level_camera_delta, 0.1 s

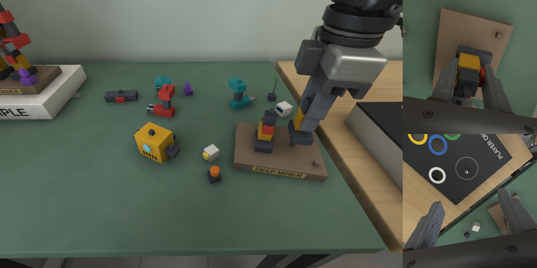R 398 34 225, 0 100 0, -49 0 -87, 69. L 174 201 244, 0 100 0, -19 0 -98, 30. Base. Head 8 45. Camera 296, 0 70 71, 100 0 0

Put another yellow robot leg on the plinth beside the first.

R500500500500500500500 L500511500500501500487 B500500500 E500500
